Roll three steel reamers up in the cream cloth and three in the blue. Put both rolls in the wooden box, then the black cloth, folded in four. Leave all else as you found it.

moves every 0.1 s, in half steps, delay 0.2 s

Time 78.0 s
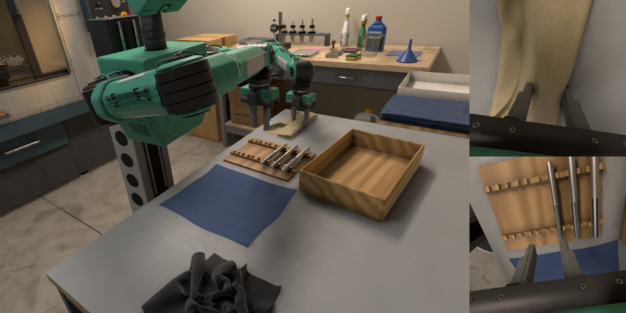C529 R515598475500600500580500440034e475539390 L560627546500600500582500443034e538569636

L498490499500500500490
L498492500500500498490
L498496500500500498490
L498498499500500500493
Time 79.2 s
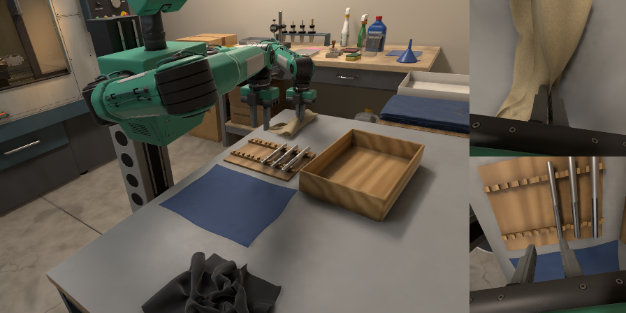C529 R515598475500600500580500440034e475539390 L560625546500600500582500442004e538569636

L501490498
L500490498
L500488498
L498486499
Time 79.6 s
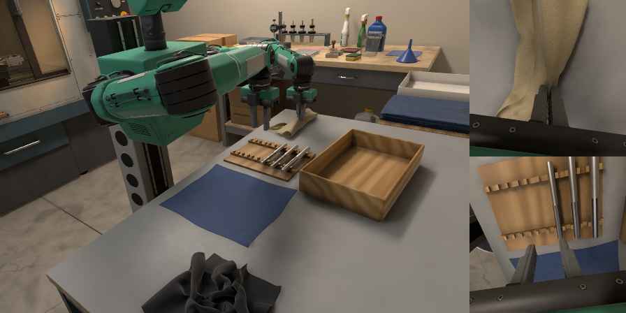C529 R515598474500600500580500440034e475539390 L560624546500600500582500443003e539568636

L498488499
L500490498
L500492498
L498492500
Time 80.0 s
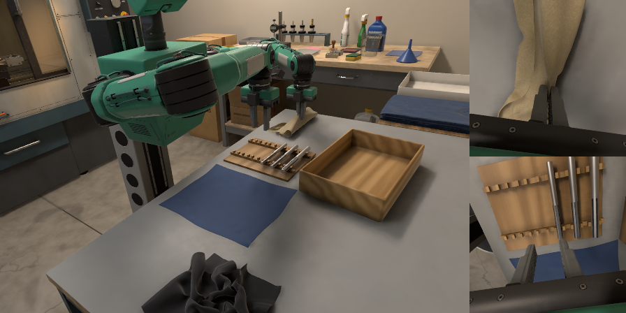C529 R515598475500600500580500440034e475539390 L561622545500600500582500443003e539568636

hold
hold
L498496499
hold
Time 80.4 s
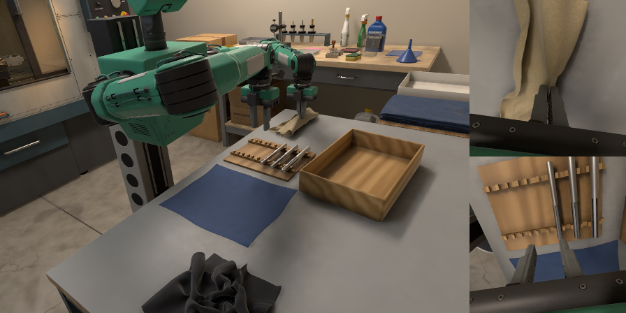C529 R515598475500600500580500440034e475539390 L561622546500600500582500443003e539568636

hold
hold
hold
hold
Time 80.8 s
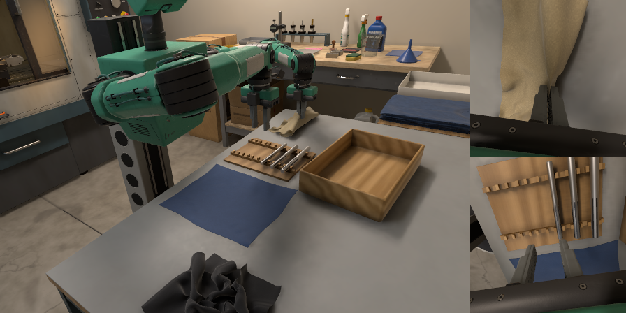C529 R515598475500600500580500440034e475539390 L561622546500600500582500443003e539568636

hold
hold
hold
hold
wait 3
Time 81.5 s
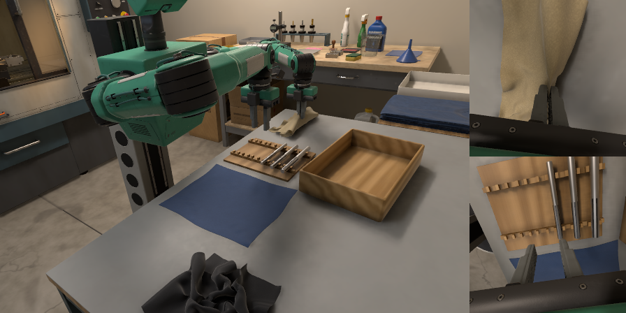C529 R515598475500600500580500440034e475539390 L561622546500600500582500443003e539568636

hold
hold
hold
hold
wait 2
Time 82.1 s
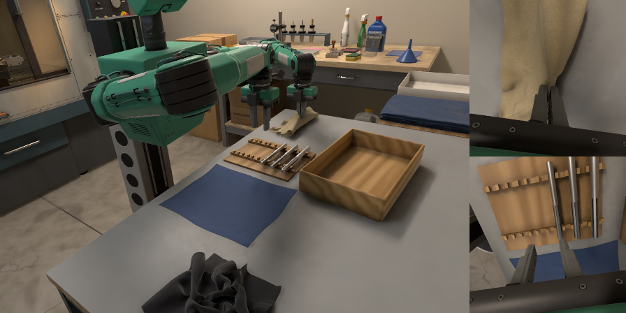C529 R515598475500600500580500440034e475539390 L561622546500600500582500443003e539568636

hold
hold
hold
hold
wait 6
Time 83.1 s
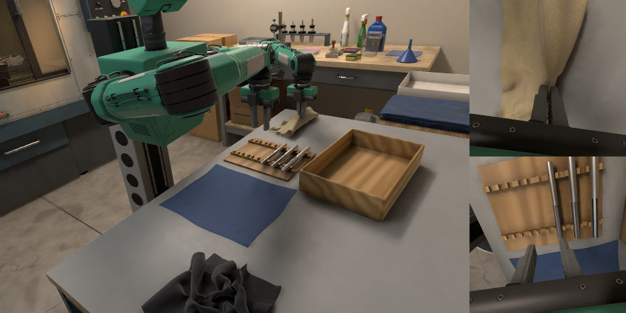C529 R515598475500600500580500440034e475539390 L561622546500600500582500443003e539568636

hold
hold
hold
hold
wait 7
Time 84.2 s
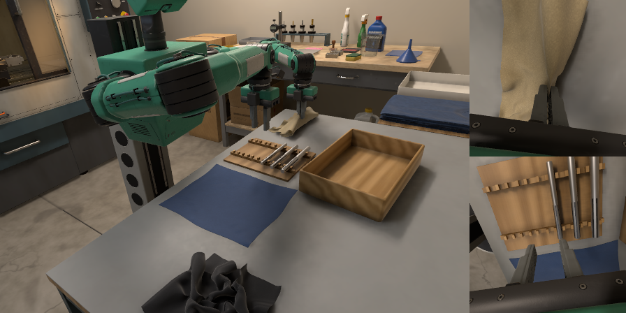C529 R515598475500600500580500440034e475539390 L561622546500600500582500443003e539568636

hold
hold
hold
hold
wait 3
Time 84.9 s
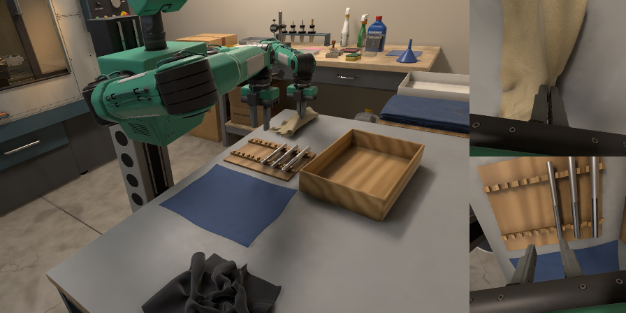C529 R515598475500600500580500440034e475539390 L561622546500600500582500443003e539568636

hold
hold
hold
hold
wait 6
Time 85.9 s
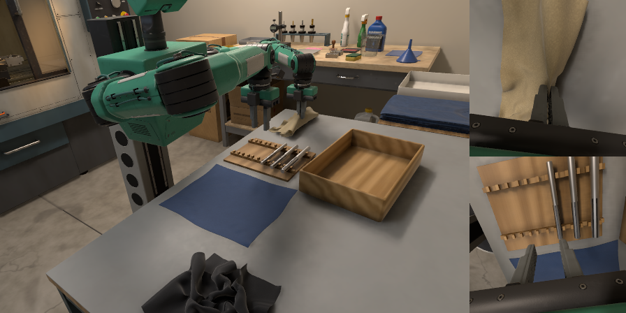C529 R515598475500600500580500440034e475539390 L561622546500600500582500443003e539568636

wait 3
L498494499
L498492499
L498490499
L498490499
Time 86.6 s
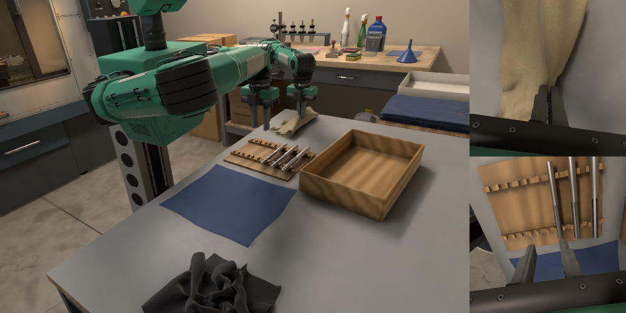C529 R515598475500600500580500440034e475539390 L561621545500600500582500443003e539568636

L500488498e505490495
L500488498
L498488499
hold
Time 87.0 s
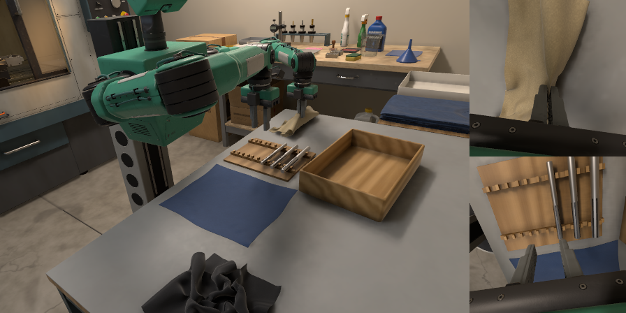C529 R515598475500600500580500440034e475539390 L561620545500600500582500442003e539566636

L498494500
hold
hold
hold
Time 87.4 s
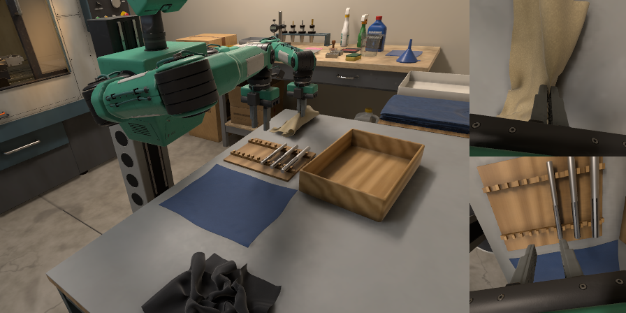C529 R515598475500600500580500440034e475539390 L561620545500600500582500442003e539566636

hold
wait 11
L498494499
hold
L498492499
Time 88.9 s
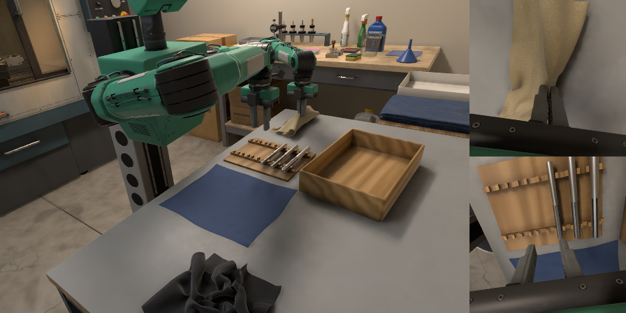C529 R515598475500600500580500440034e475539390 L561620545500600500582500443003e539566636

L500490498
L500488498
L500488498
L498488499
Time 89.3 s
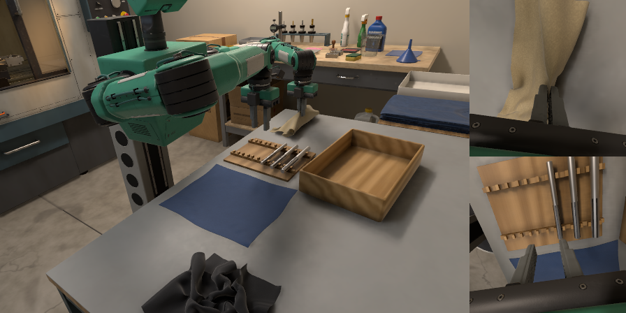C529 R515598475500600500580500440034e475539390 L561619545500600500582500443003e539566636

L498488499
L500488498
hold
L498490499
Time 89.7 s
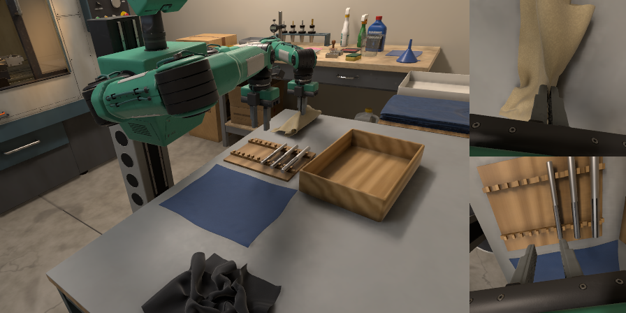C529 R516598475500600500580500440034e475539390 L561617545500600500582500443003e539566635

hold
hold
hold
hold
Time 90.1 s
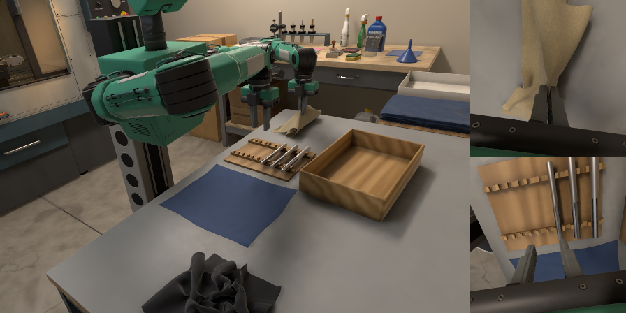C529 R515598475500600500580500440034e475539390 L561617545500600500582500443003e540566635

hold
hold
hold
hold
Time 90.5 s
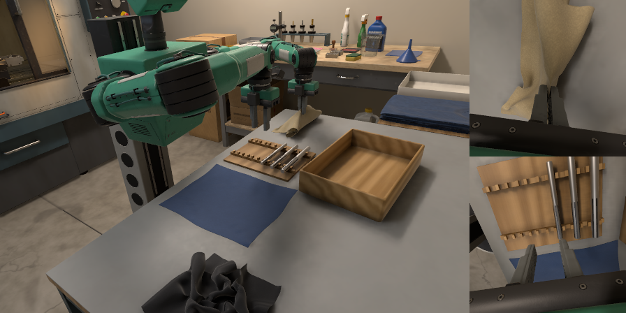C529 R515598475500600500580500440034e475539390 L561617545500600500582500443003e540566635

hold
hold
hold
hold
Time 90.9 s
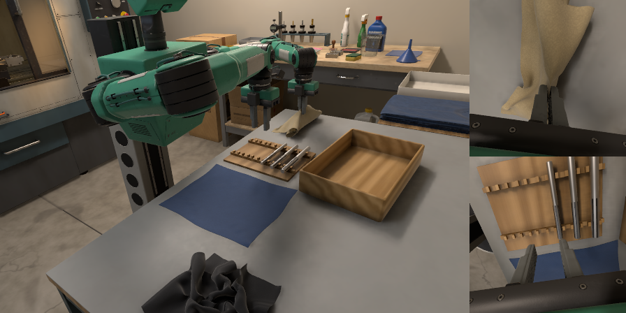C529 R515598475500600500580500440034e475539390 L561617545500600500582500443003e540566635

hold
hold
hold
hold
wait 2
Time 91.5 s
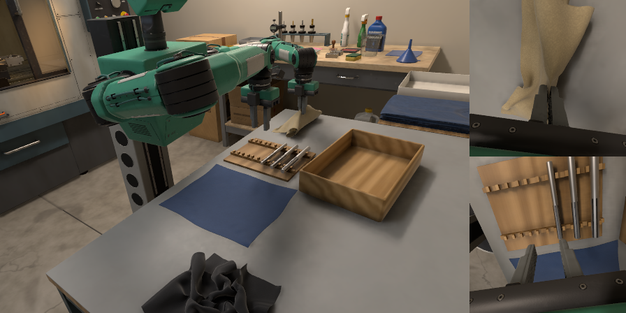C529 R515598475500600500580500440034e475539390 L561617545500600500582500443003e540566635

hold
hold
hold
hold
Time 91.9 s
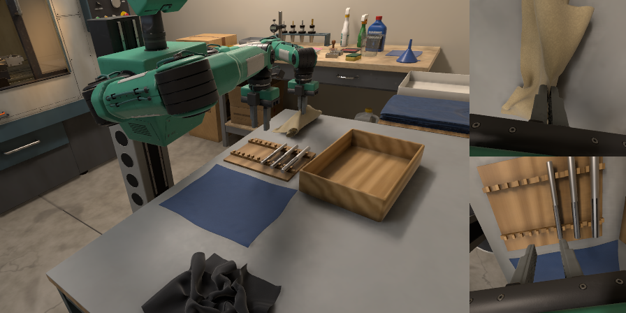C529 R515598475500600500580500440034e475539390 L561617545500600500582500443003e540566635

hold
hold
hold
hold
hold
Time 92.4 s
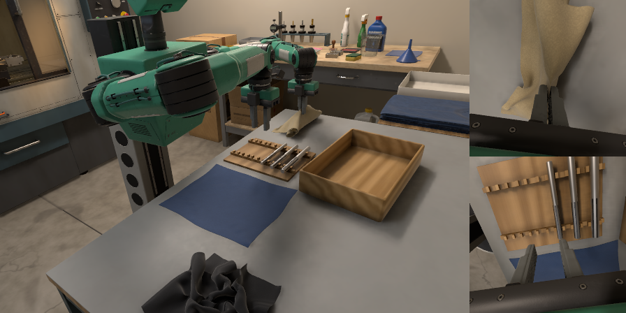C529 R515598475500600500580500440034e475539390 L561617545500600500582500443003e540566635

hold
hold
hold
hold
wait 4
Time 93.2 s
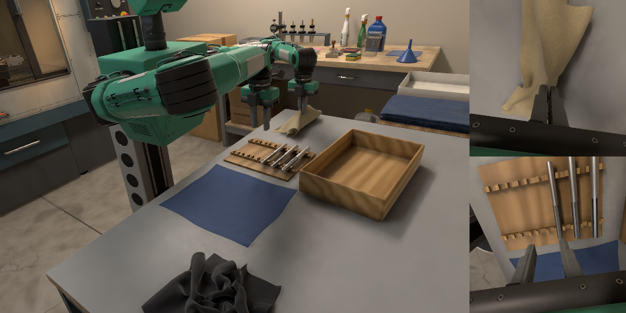C529 R515598475500600500580500440034e475539390 L561617545500600500582500443003e540566635

hold
hold
hold
hold
hold
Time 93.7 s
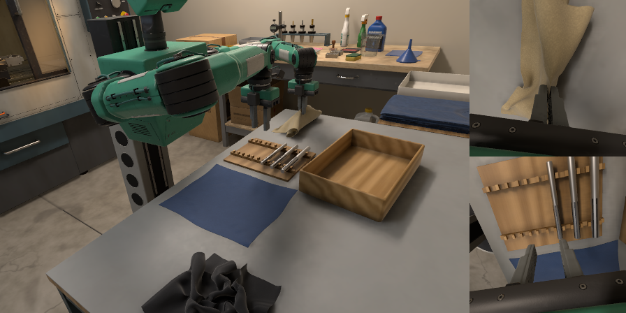C529 R515598475500600500580500440034e475539390 L561617545500600500582500443003e540566635

hold
hold
hold
hold
hold
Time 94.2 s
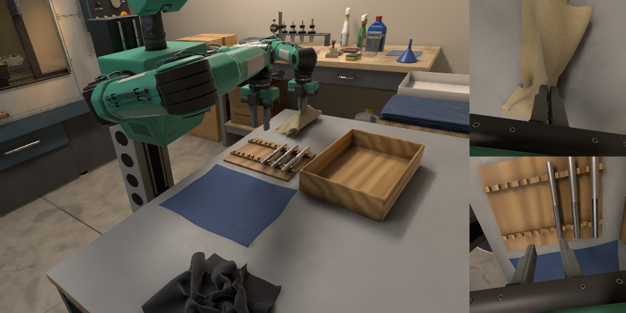C529 R515598475500600500580500440034e475539390 L561617545500600500582500443003e540566635

hold
L500492498
L501490498
L503488495
L505484495
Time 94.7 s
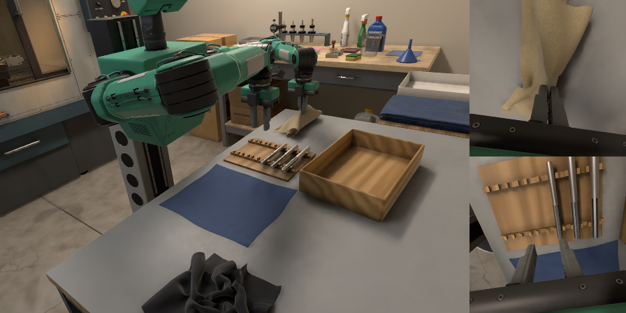C529 R515598475500600500580500440034e475539390 L562616545500600500582500443003e540566635

L506480492
L510476489
L511476487
L513474487
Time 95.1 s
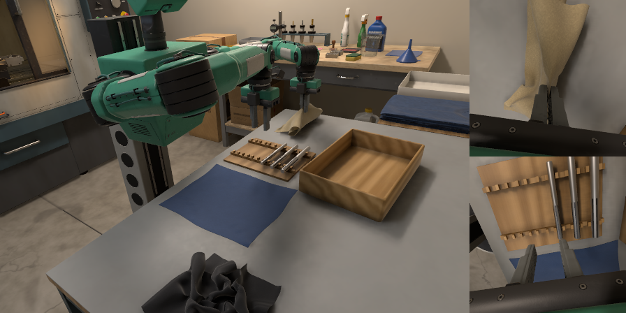C529 R515598475500600500580500440034e475539390 L564613543500600500582500442003e541565633

L514472489
L514472489
L514474489
L513476487
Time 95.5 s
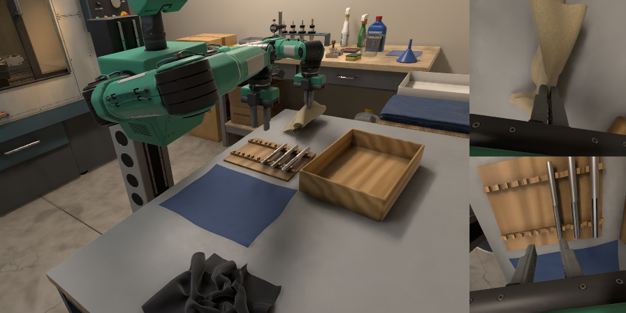C529 R516598475500600500580500440034e475539390 L568609541500600500582500443003e544564630

L515476486
L515474486
L513474487
L513476487
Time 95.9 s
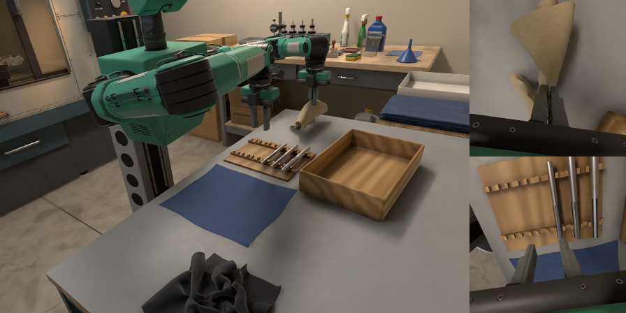C529 R516598475500600500580500440034e475539390 L572604538500600500582500442003e547563627

L514476489
L512478489
L510480491
L506484492
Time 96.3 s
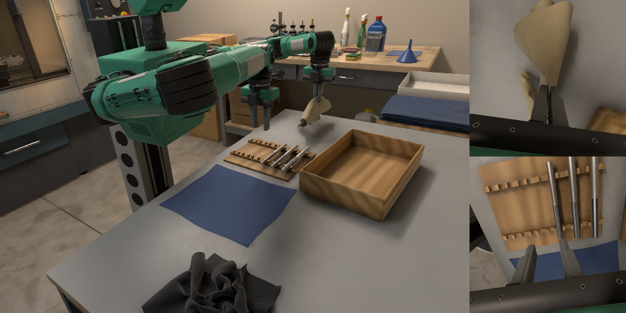C529 R515598475500600500580500440034e475539390 L575601536500600500582500443003e549562624

L503488495
L501490496
hold
hold
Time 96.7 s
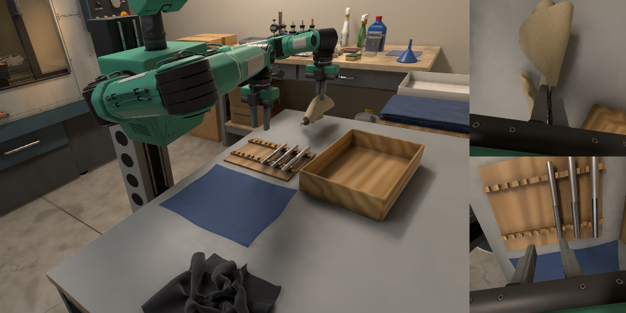C529 R515598475500600500580500440034e475539390 L577600534500600500582500443003e550562622

hold
hold
hold
hold
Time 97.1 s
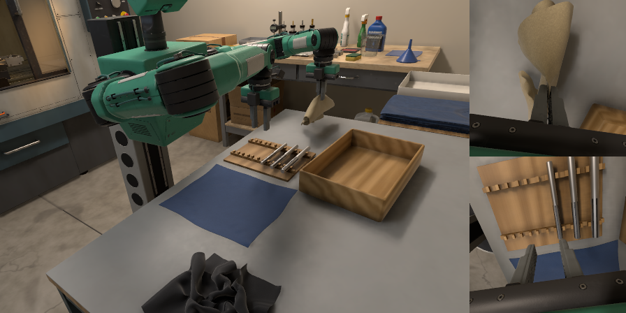C529 R515598475500600500580500440034e475539390 L577600534500600500582500443003e550562622

hold
hold
hold
hold
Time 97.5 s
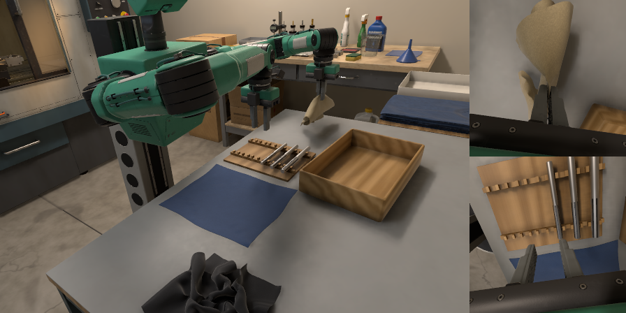C529 R515598475500600500580500440034e475539390 L577600534500600500582500443003e550562622

hold
hold
hold
hold
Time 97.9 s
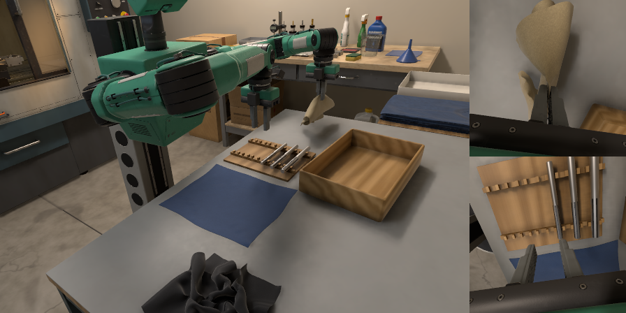C529 R515598475500600500580500440034e475539390 L577600534500600500582500443003e550562622

hold
hold
hold
hold
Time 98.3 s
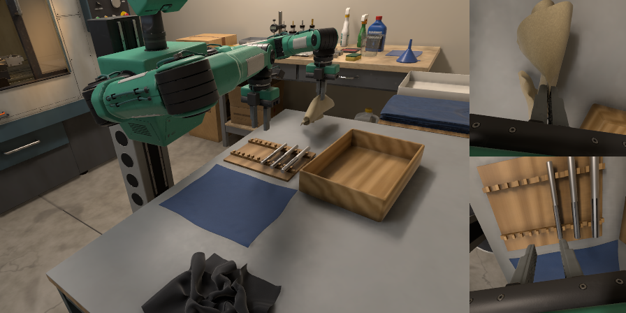C529 R515598475500600500580500440034e475539390 L577600534500600500582500443003e550562622

hold
hold
hold
hold
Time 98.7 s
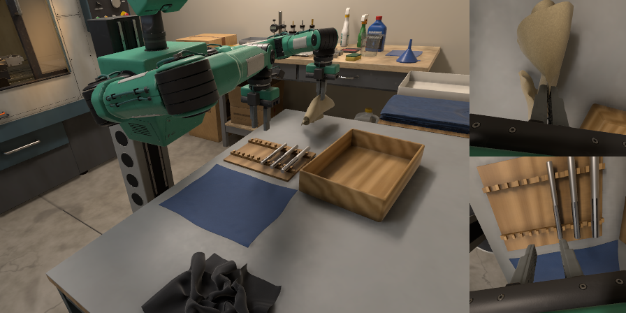C529 R515598475500600500580500440034e475539390 L577600534500600500582500443003e550562622

hold
hold
hold
L496494501
L494496501
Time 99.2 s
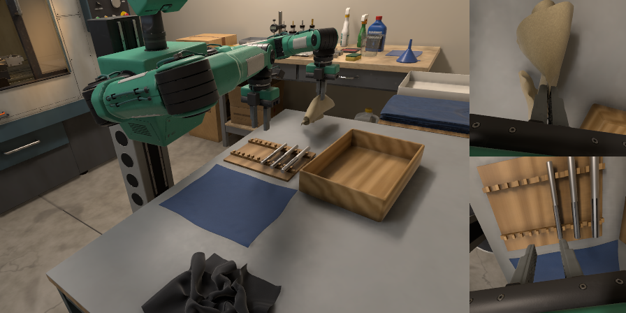C529 R515598475500600500580500440034e475539390 L577600534500600500582500443003e550562622

L491500504
L487504505
L483508508
L482510510
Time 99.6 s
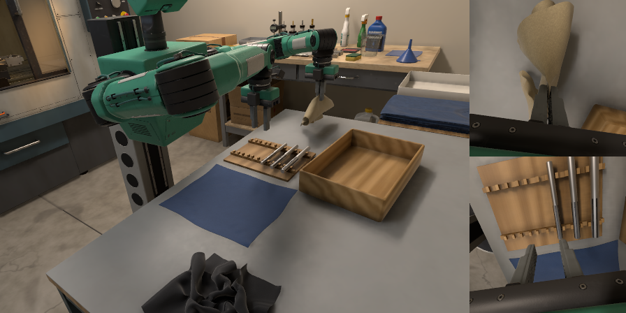C529 R515598475500600500580500440034e475539390 L575601535500600500582500442003e549562623

L478512513
L478514513
L478516513
L477516514
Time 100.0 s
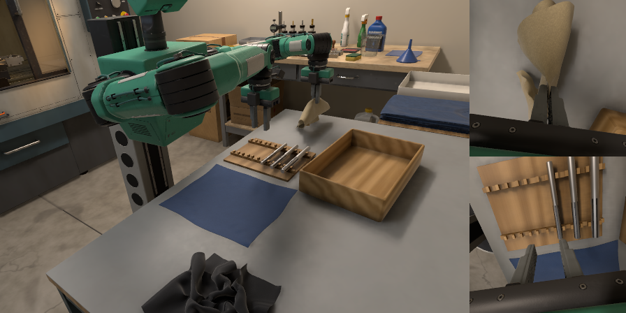C529 R515598475500600500580500440034e475539390 L571605538500600500582500442003e547564627

L477514514
L477512514
L477512514
L477512514
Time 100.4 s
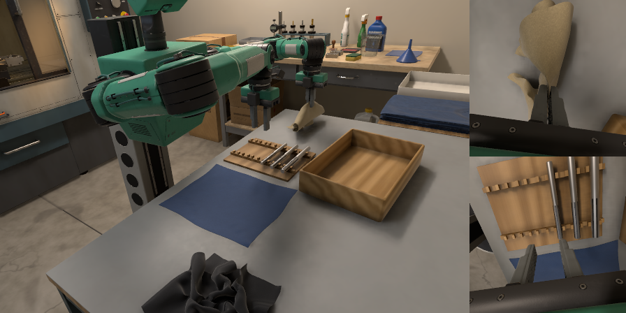C529 R515598475500600500580500440034e475539390 L566610541500600500582500442003e544565631

L477510514
L475510514e490496517
L473508517
L473504517
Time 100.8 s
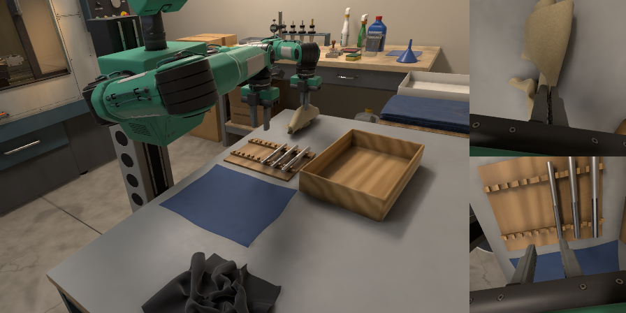C529 R516598475500600500580500440034e475539390 L562613545500600500582500443003e540565634

L473504517
L475502514
L475500514
L475498516
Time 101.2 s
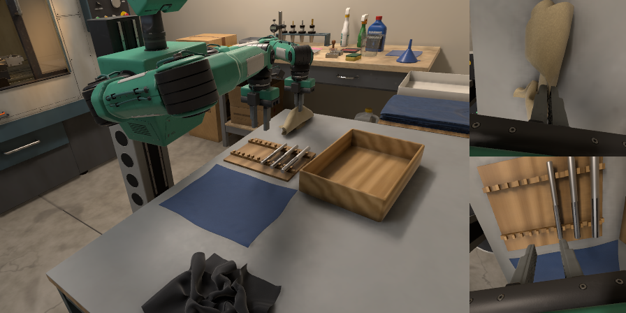C529 R515598475500600500580500440034e475539390 L557615548500600500582500443003e536565639

L475498516
L475496514
L475496514
L475496514
